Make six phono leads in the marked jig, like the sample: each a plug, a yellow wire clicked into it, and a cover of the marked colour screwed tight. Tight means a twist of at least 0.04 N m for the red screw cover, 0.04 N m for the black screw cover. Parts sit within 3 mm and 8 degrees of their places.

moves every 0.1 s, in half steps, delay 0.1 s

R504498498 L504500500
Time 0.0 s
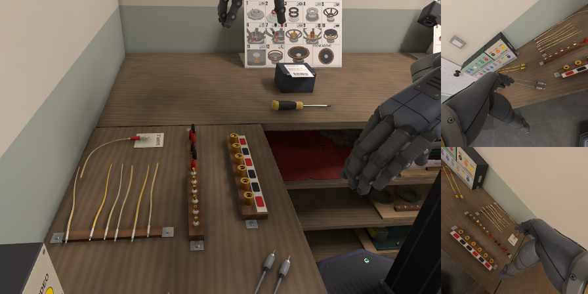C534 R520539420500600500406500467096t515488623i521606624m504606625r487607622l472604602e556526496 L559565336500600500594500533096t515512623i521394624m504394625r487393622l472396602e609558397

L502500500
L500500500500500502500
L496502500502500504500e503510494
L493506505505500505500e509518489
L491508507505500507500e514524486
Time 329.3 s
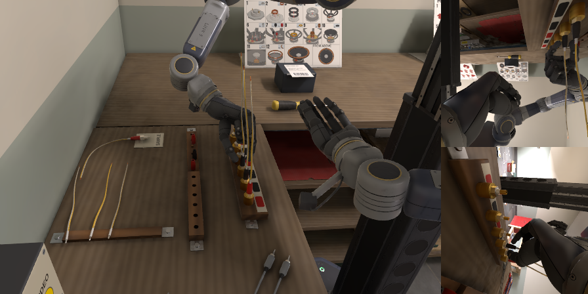C534 R517607399521561424596500526007t515531624i516562625m506544567r491541559l479539553e507531490 L546575395454454576461434436000t515459623i522449626m504450625r488449622l473447609e634573315

R493500489502400500500m500499504l500500502
R494500487500400500500m500500505r500500504l500500502
R497502488500400500500r500500502e483496335
R501502490502418500500r500500502l500500502e499490365
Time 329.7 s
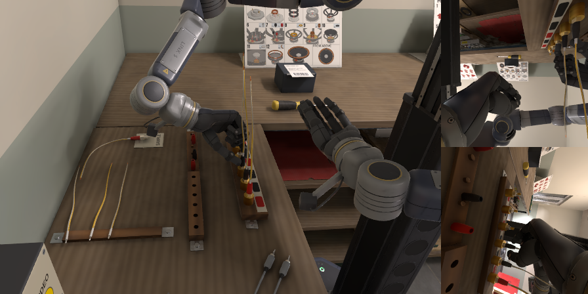C534 R516607398567561459552500585008t515531624i515564625m506543573r490540564l479539557e495532457 L546575395454454576461434436000t515459623i522449626m504450625r488449622l473447609e634573315

R503500494500458502500l500500502e503492431
hold
hold
R502502504500500500500
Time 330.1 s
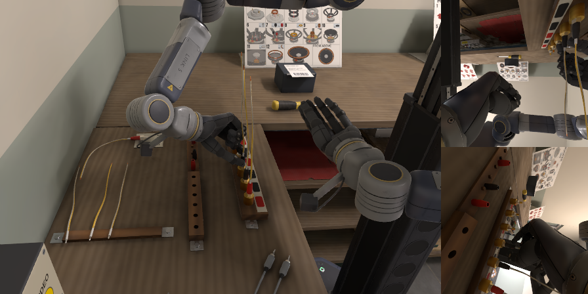C534 R517607397576562479526500596008t515530624i515564625m506544574r490541566l478539559e494531440 L546575395454454576461434436000t515459623i522449626m504450625r488449622l473447609e634573315

hold
hold
Rt500504500i500496500
R502500504
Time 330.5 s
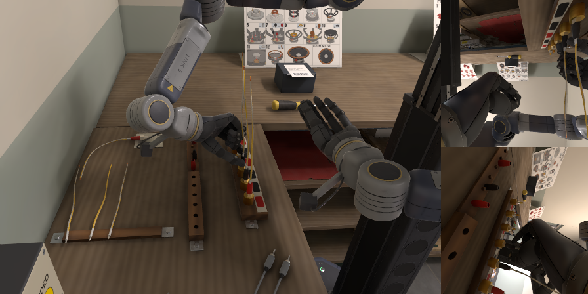C534 R517607398576562479526500596008t515531624i515563625m506544574r490541566l478539559e494531439 L546575395454454576461434436000t515459623i522449626m504450625r488449622l473447609e634573315

Ri500496500
R500502504t500503500i500496500
R503502506500526500500t500503500i500496500
R507502509500568500500t501498500i501495500
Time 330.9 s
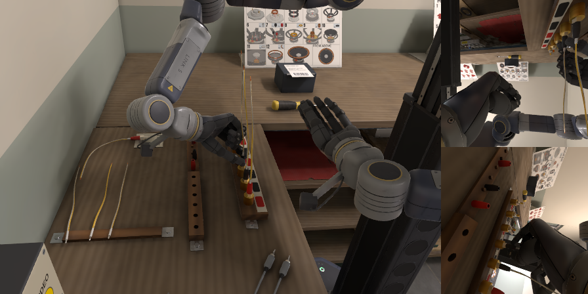C534 R517608398575562478528500596002t514534624i516559626m506544574r490541566l478539559e494531440 L546575395454454576461434436000t515459623i522449626m504450625r488449622l473447609e634573315

R508502515500592500500t501503499i500496499
R510500515500598500500t502508498i501493497m500500497r500500497l501500498e523496654
R513498510500600500500t502510497e542490654
R515498508500600500500t502510497i501493497m500500497r500500497l501501497
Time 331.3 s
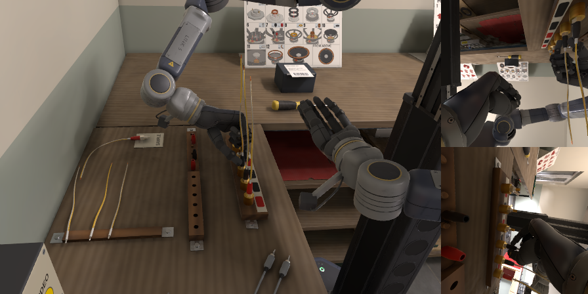C534 R517608399544562435582500557001t514534624i516557625m506544572r490541564l479539558e496531467 L546575395454454576461434436000t515459623i522449626m504450625r488449622l473447609e634573315

R515498506498600500500i501493498m500500497r500500497
R517500504498600500500t502509498m500500497r500500497l501500498
R516500500500600500500m500500497r500500497l500500498
R514498498500598500500
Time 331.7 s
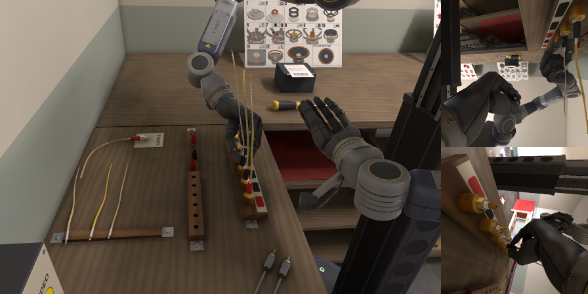C534 R518608399488562422599500485000t514535624i516557625m507544569r490540561l479540555e512531498 L546575395454454576461434436000t515459623i522449626m504450625r488449622l473447609e634573315

R514498496500594500500m500500497r500501497l500500498
R511500493500590500500
R509500493500576502500i502491497m500500497r500501498l500501498
R506498497500542502500
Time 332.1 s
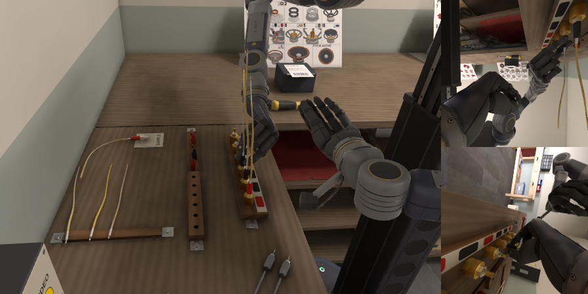C534 R518608398441562448566500425000t515536624i516558626m507544565r490541558l479540553e529537511 L546575395454454576461434436000t515459623i522449626m504450625r488449622l473447609e634574315

Rm500501498r499501498
hold
R500500502500500500500t501507498i501491497r499501499l500501499
hold
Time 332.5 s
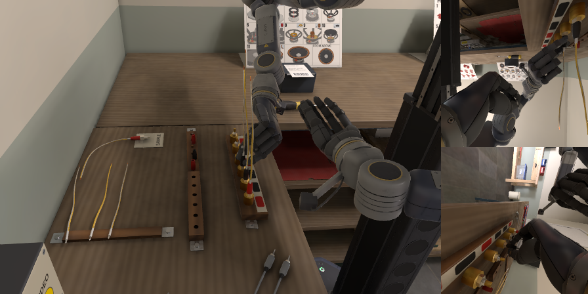C534 R519608398435561455557500418001t515536624i517558626m507545563r490542556l478541552e533543512 L546575395454454576461434436000t515459623i522449626m504450625r488449622l473447609e634573315

Rt500503499i500496499
R502498502t500499500i501500500l500499501
R498496502500478500500t500498500i500501500
R495496505500444500500t500497500i500502500
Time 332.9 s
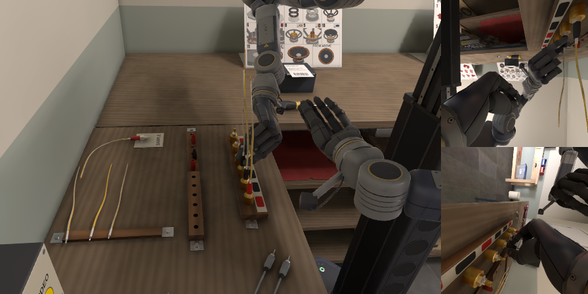C534 R519608398436562454559500419002t515535624i517559626m507545563r489542556l478541551e533543512 L546575395454454576461434436000t515459623i522449626m504450625r488449622l473447609e634573315

R493498507500422500500t500496500i499504500
R491500507500412500500t500497500r500499500
R491500505500406498500m500500502r501499502l501500502
R490498501500402498500m500499506r501499504l501498503
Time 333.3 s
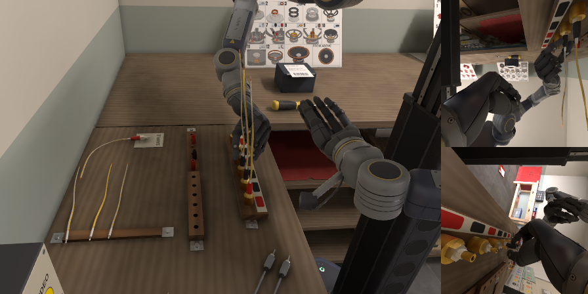C534 R518608399473561426594501466008t515531624i516563626m507545563r490542556l478541552e523532507 L546575395454454576461434436000t515459623i522449626m504450625r488449622l473447609e634573315

R490498497500402500500m500499504l501499505
R489500495500400500500i499500499m500498505r500499506
R491500493502400500500m500499504l500500503
R493500489502400500500t500499500m500499504r500499504
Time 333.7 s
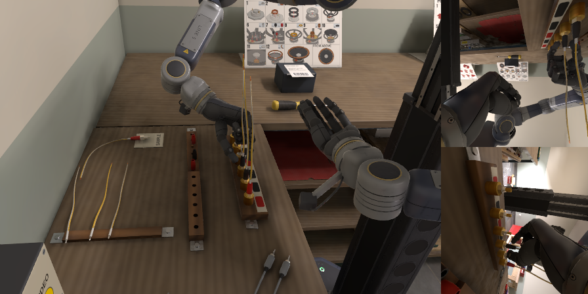C534 R517607399531561427592500539007t515531624i515563625m507543569r490541563l478539557e503531485 L546575395454454576461434436000t515459623i522449626m504450625r488449622l473447609e634573315

R495502489500400500500l500500502
R499502488500400500500m499500502r500500502
R500500488500410500500e494500356
R503500492502446500500m500501502e503496411
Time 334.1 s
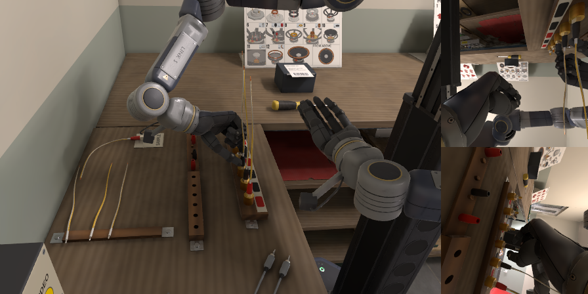C534 R516607398572561468541500591008t515530624i515564625m506543573r490540566l478539559e494533451 L546575395454454576461434436000t515459623i522449626m504450625r488449622l473447609e634573315

hold
Rm500501501
hold
hold
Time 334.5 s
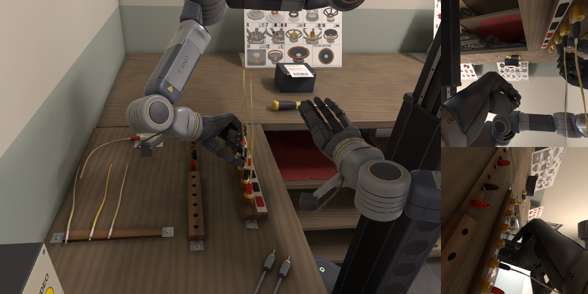C534 R517607398576562479527499596009t515530624i515564625m506543574r490540566l478539559e494532440 L546575395454454576461434436000t515459623i522449626m504450625r488449622l473447609e634573315

hold
Rt500503500i500497500
R502500502498498500500t500504500i500496500
Rt500504500i500496500
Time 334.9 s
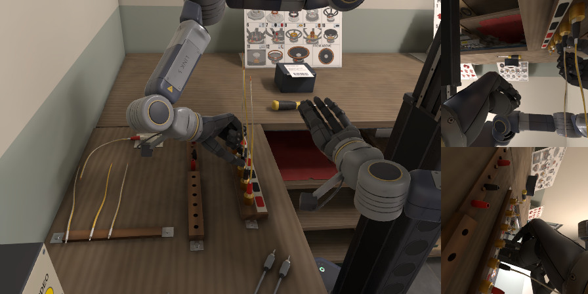C534 R517607398576562479527499596006t515532624i515562625m506544574r490540566l478539559e494532440 L546575395454454576461434436000t515459623i522449626m504450625r488449622l473447609e634573315

R500500502500506500500t500504500i500495500
R503502508500542502500t500504500i500495500
R508504513500580502500t500504500i501495500
R510502515498598500500t501503499i501496499r500500499
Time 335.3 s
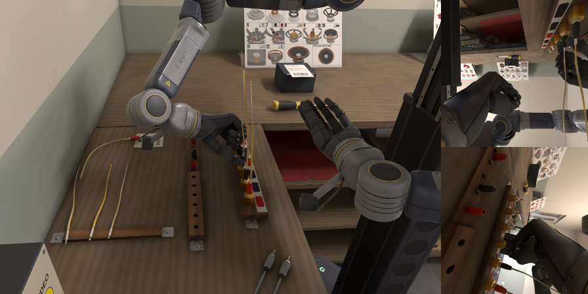C534 R517608398569562464546500589001t514535625i516558626m506544574r490540566l478539559e494533446 L546575395454453576461434436000t515459623i522449626m504450625r488449622l473447609e634573315

R512500513498600500500t502507497i501493497m500500497r500500497l501500498e534498657
R513498510500600500500t503509497i501492497e554494655
R515500506500600498500t503511497i501492497m500500497r500500497l501501497e571498646
R517500504498600498500m500500497r500500497
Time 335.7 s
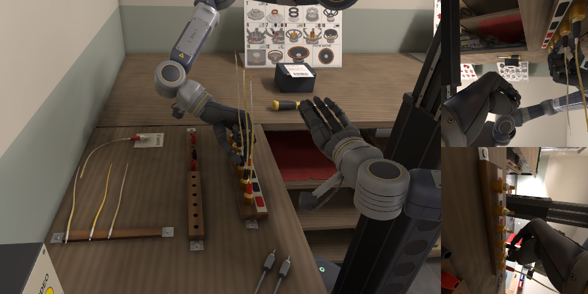C534 R517608399526562426594500533000t514535624i516557625m506544572r490540564l479540557e501532480 L546575395454454576461434436000t515459623i522449626m504450625r488449622l473447609e634573315

R516500502500600500500t503509498m500500497r500500497l500500498
R516500500500598500500m500500497r500500497l500500498
R514500496500596500500
R511500495500592500500t504511497m500500497r500500497l500501498
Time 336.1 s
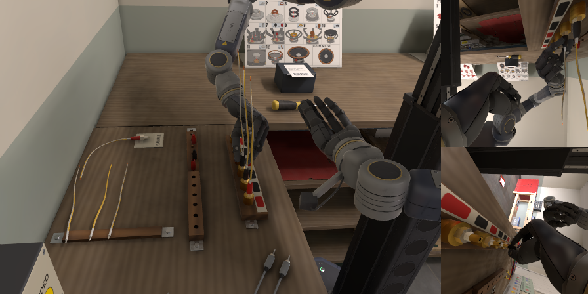C534 R518608398469562428592500461000t513535624i516557625m506544568r491540560l479540555e520533505 L546575395454454576461434436000t515459623i522449626m504450625r488449622l473447609e634573315

R509498493500586500500
R507498495500566500500t505510497i501493498m500500497r499501498l500501498
R504498500500532500500
Rm500500497l500501498
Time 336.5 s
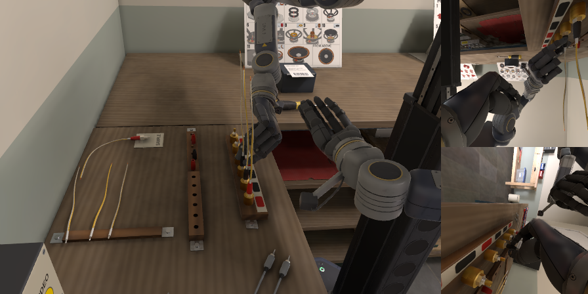C534 R519608398436562454558500418000t514535625i516557625m506544565r490541557l478541552e532541512 L546575395454454576461434436000t515459623i522449626m504450625r488449622l473447609e633573315

Rt504509497i501494498m500501498r500502499
Ri501492498
Rt503509497
Rt502506498i501494498
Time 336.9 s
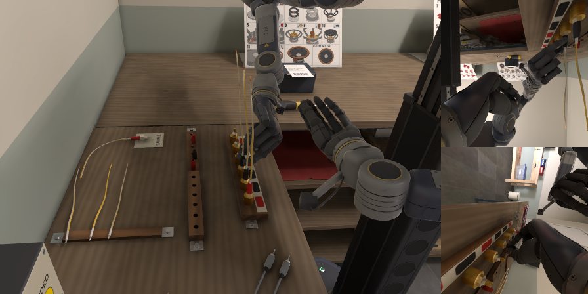C534 R519608398436562455557500418000t515536624i516557626m506545563r490542556l478542551e533542512 L546575395454454576461434436000t515459623i522449626m504450625r488449622l473447609e634573315

Rt500501500i500499500
R502498502500496502500t500499500i500501500r500499500
R509494511500486502500t500498500i500502500
R517492520500470500500t500496500i499503499
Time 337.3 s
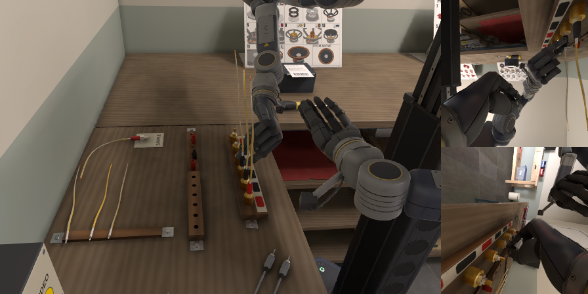C534 R519608399436561453559500420002t515535624i516559626m506545563r490542556l478542551e533542512 L546575395454454576461434436000t515459623i522449626m504450625r488449622l473447609e634573315

R514488532500450498500t500495500i499505499m500499501r500500501l500499501
R504486544500434500500i499505500m500500502r500499502l500498504
R484484546500424500500m500497505r500499506l500499503
R465482545500418500500m500499508r500499504l501499505
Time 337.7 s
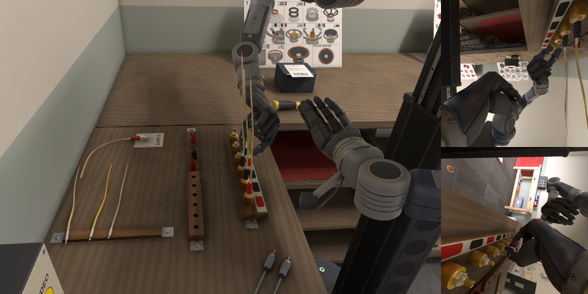C534 R521605406460561432586501450009t515530624i515564625m507545564r490541558l478541553e535532515 L546575395454454576461434436000t515459623i522449626m504450625r488449622l473447609e634573315

R455482540500416500500m500501505l500500503
R452482532500416498500m500500503r500500502l500500503
R459484523500422498500m500500502l500500502
R468486516500432500500m500499503r500500502
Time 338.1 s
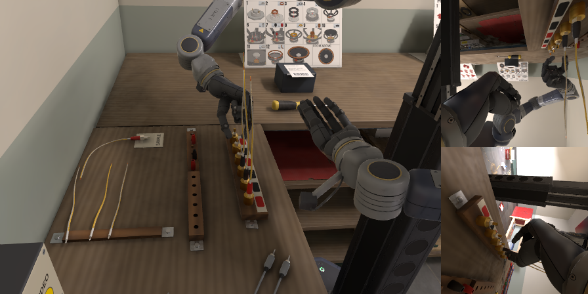C534 R513601415508561421599500510009t515530624i515565626m507543571r490540562l478540557e519527505 L546575395454454576461434436000t515459623i522449626m504450625r488449622l473447609e634573315

R483492508500456500500r500500502
R496498500m499500502r500500502l501499501e476494471
Rr500500502e493494491
Rm500501501
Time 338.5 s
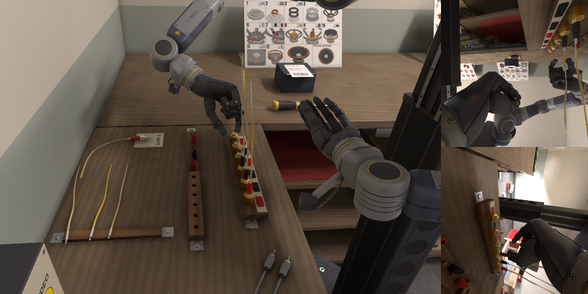C534 R510600416528561426593500536009t515530624i515565626m506543574r490540565l479540559e509526494 L546575395454454576461434436000t515459623i522449626m504450625r488449622l473447609e634573315

Rl500500501
Rt500499500
Rt500493502i499508502
Rt500480503i499522502
Rt500468500i500533499
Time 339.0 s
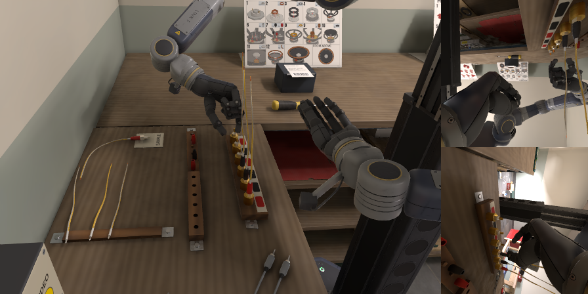C534 R510600416528561426594500535012t515528625i515567626m507544574r490540566l479539560e509526494 L546575395454454576461434436000t515459623i522449626m504450625r488449622l473447609e634573315

Rt500467497i501531496
hold
hold
hold
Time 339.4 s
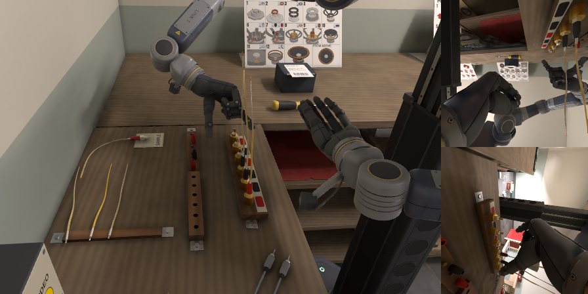C534 R511600416528561426594500535067t515491624i515604624m506544574r490540566l479539560e509526494 L546575395454454576461434436000t515459623i522449626m504450625r488449622l473447609e634573315

hold
R502500498500494500500t500509501i500495501
R503502494498488500500t501515501i500489502
R502504488498486498500t500514498i500486500
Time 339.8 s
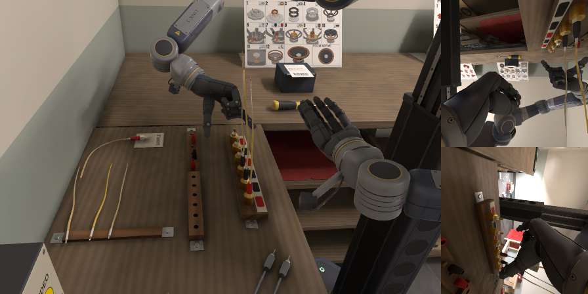C534 R511600416529561426593500537068t515491624i515604624m506544574r490540566l479539560e508526493 L546575395454454576461434436000t515459623i522449626m504450625r488449622l473447609e634573315

R502504486498484498500t500511493i500487494
R502506484498484498500t500511486i500488488
R504508481496482499500t501510485i501488484
R504508481496482497500t501511489i501490488
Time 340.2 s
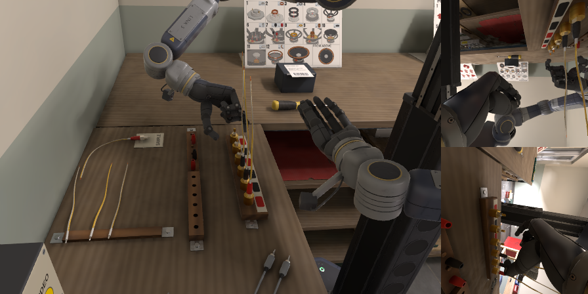C534 R511601413539559429588499548039t515510617i515584619m506544574r490540566l479539560e504528487 L546575395454454576461434436000t515459623i522449626m504450625r488449622l473447609e634573315

R501508480498482496500t501512495i501490495
R501508480498482498500t501510498i501490499
R503508477496480499500t501509499i501489500
R503508477496480499500t501506500i501495500
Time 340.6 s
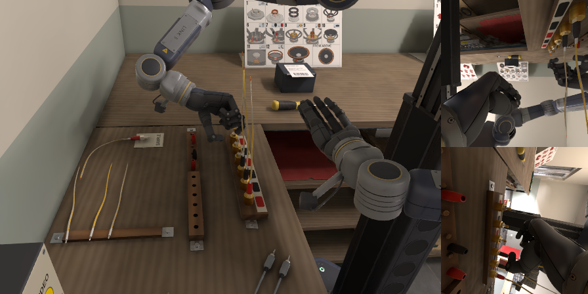C534 R512603409550556434580499560018t517524606i517570608m506544574r490540566l479539560e500532478 L546575395454454576461434436000t515459623i522449626m504450625r488449622l473447609e634573315

R501508478496482499500i501496500
R501508480496484499500t500498500i500499499
R504508483498484498500t499497499i500495498m500500498r500500499l500500498
R504506485498484498500t500502500i500499500m499500500r499500500l501500500
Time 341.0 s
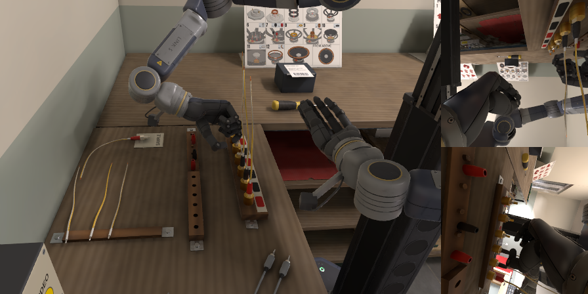C534 R512605405560553440571500570009t518529606i518564608m506544574r490540566l479539560e497535469 L546575395454454576461434436000t515459623i522449626m504450625r488449622l473447609e634573315

R502506486498484498500t500501500i500499500
R501504490498484498500t500504499i500497499m500500498r500500498l500500499
R501502492498486498500t500499500i500500501m501500500r501500500l500499500
R505502491498488498500t500502500i500498500m500500499r500500499l500500499
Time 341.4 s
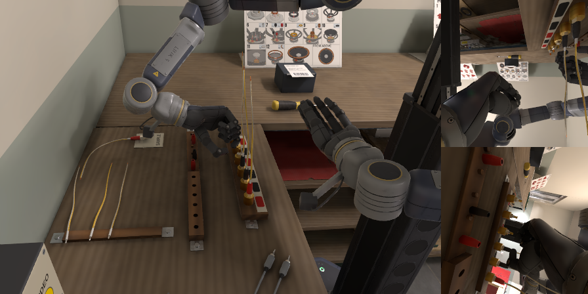C534 R512606402568551447562500579008t517530606i518561607m506544573r490540565l479539559e496537460 L546575395454454576461434436000t515459623i522449626m504450625r488449622l473447609e634573315

R509504491498486500500t500501501i499502501m500500502r500500501l500500501
R511506491500486500500i500502500r500500501
R513506490500486500500
R515504490500486500500
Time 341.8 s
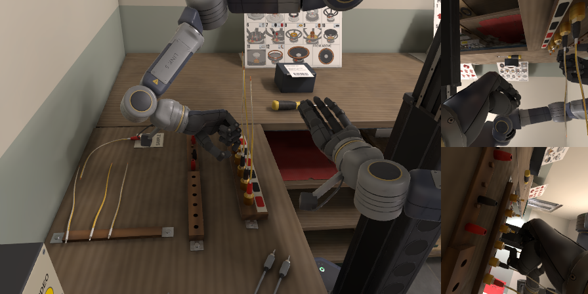C534 R514607400573550454553500585006t517532607i518562608m506543574r490540566l478539559e495539454 L546575395454454576461434436000t515459623i522449626m504450625r488449622l473447609e634573315

R519504490500488500500
R519504490500490502500
R519504490500490502500
R517502492500492500500
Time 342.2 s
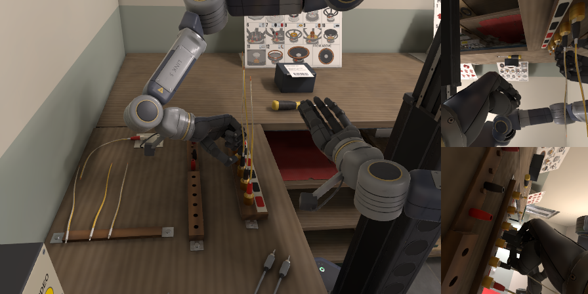C534 R517608398577550461545500589007t517531607i518563608m506543574r490540566l478539560e495539449 L546575395454454576461434436000t515459623i522449626m504450625r488449622l473447609e634573315

R513502494
R508500499500498500500
R504500501
hold
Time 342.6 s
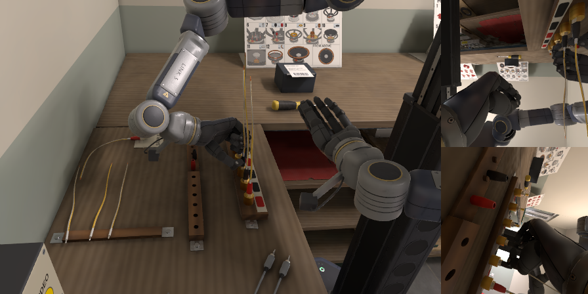C534 R520609396579550464541500591007t517531607i518563608m506543574r490540566l478539560e495540447 L546575395454454576461434436000t515459623i522449626m504450625r488449622l473447609e634573315

hold
hold
hold
R500498502
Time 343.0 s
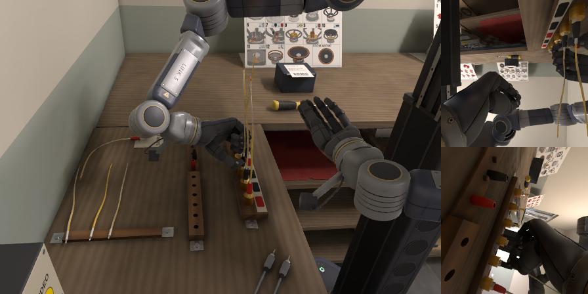C534 R520609397579550465541500591007t517531607i518563608m506543574r490540566l478539560e495540447 L546575395454454576461434436000t515459623i522449626m504450625r488449622l473447609e634573315

hold
hold
R502498500
hold
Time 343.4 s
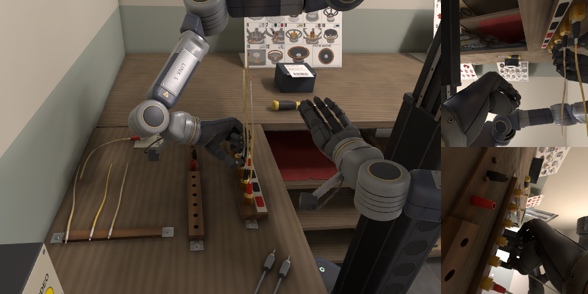C534 R520609397579550465541500591007t517531607i518563608m506543574r490540566l478539560e495540447 L546575395454454576461434436000t515459623i522449626m504450625r488449622l473447609e634573315

hold
Rt501501500
Rt500505500i500495501
hold
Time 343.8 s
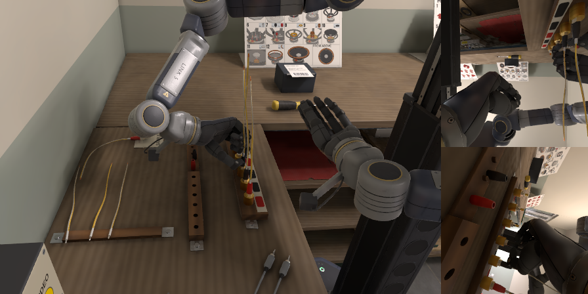C534 R520609396579550465541500591006t518532607i518563608m506543574r490540566l478539560e495540447 L546575395454454576461434436000t515459623i522449626m504450625r488449622l473447609e634573315

Ri501495500
Ri501494500
Rt501501498i501495497m500500499
Rt502509494i502489493m500500497r500500498l501500498
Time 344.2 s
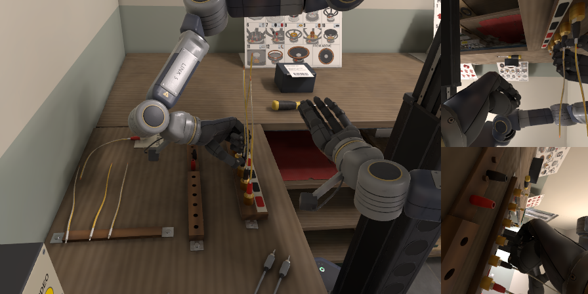C534 R520609396579550465541500591000t517535607i519557609m506543574r490540566l478539560e495540447 L546575395454454576461434436000t515459623i522449626m504450625r488449622l473447609e634573315

Rt502516489i503484488r500500497
Rt502519489i504482488m500500497r500500497l501500497
Rm500500497r500500497
R502502502m500500497r500500497l501500497
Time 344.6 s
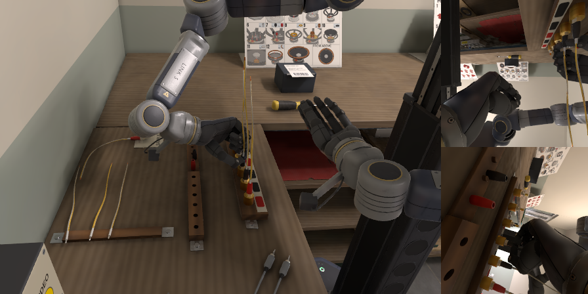C534 R520609396579550465541500591000t518536606i519556608m506544571r490540563l479539557e495540447 L546575395454454576461434436000t515459623i522449626m504450625r488449622l473447609e634573315

R502502502500522500500m500500497r500500497
R502504502500556500500t503519488m500500497r500500497l500500498e507500590
R502504504498576502500m500500497r500500497l500500498
R502502504498582502500
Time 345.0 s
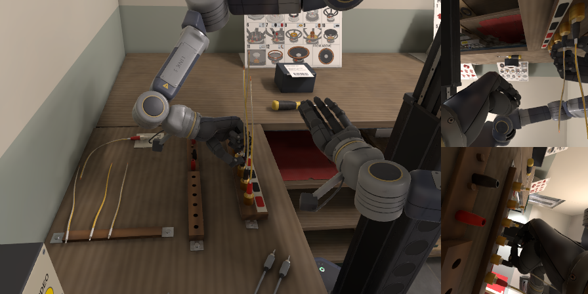C534 R520609396571550450558500582000t517537606i519556608m507544567r491540560l479539554e496540456 L546575395454454576461434436000t515459623i522449626m504450625r488449622l473447609e634573315

R502502502500584500500m500500497r499501498l500501498
R502502502500586498500e561506629
R500502500498586500500
R500502500500584502500m500501499r500502499l500501499
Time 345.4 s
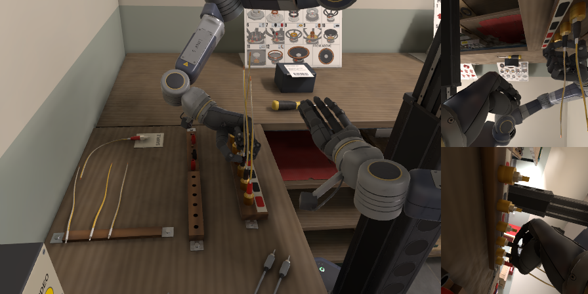C534 R519609395522550416597500525000t516536607i519556607m507544564r490540557l479540552e505541485 L546575395454454576461434436000t515459623i522449626m504450625r488449622l473447609e634573315

R498500500500562500500
R496500500498530500500
R496500499
hold
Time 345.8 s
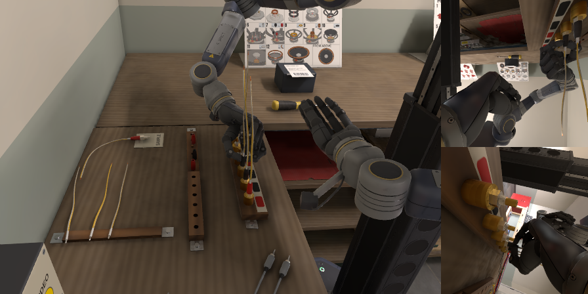C534 R518609395491550414599500490000t515536607i519556607m507545563r490542556l478541551e518542501 L547575395454454576461434436000t515459623i522449626m504450625r488449622l473447609e634573315

Rt505519487i504483489r500501499l500501500
Rt502509495i501491496r500501500
Rt500499500i500499500r500499500l500499500
R496498500500472502500t500498500i500501500r500499500l500499500
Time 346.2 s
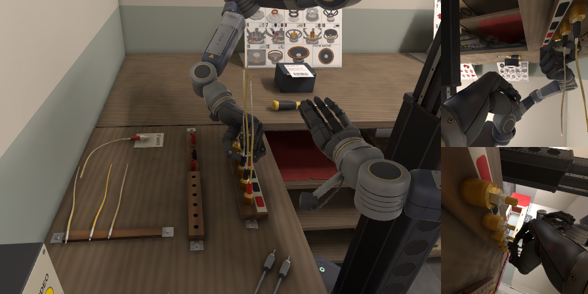C534 R518609395491550414599500490000t516536607i519556607m507545563r490543556l478542551e518542501 L546575395454454576461434436000t515459623i522449626m504450625r488449622l473447609e634573315

R496498500500426502500t500497500i500503500
R496500499502398500500t500496501i500504500
R498500496502390500500t500496500i499505500m500499503r500499502l501500501
R500498496500388500500t501499499m500499507r500499506l501499503
